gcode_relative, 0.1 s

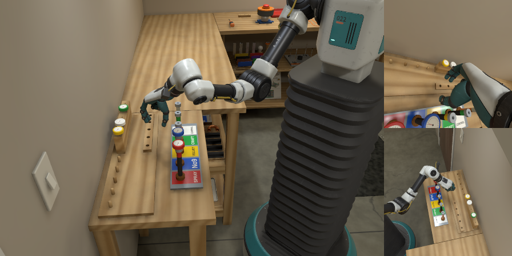R 560 -376 182, 4 -5 -100, 34 -94 6, 47, tips 15 16 125, 24 78 125, 6 78 126, -10 40 65, -21 39 59. Base. Camera 1108 364 784, -57 -59 -57, -70 71 -3

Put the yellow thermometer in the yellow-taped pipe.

G91 G1 X9.8 Y-22.3 Z-5.5 A-0.6 B-0.4 C1.6 S46.9
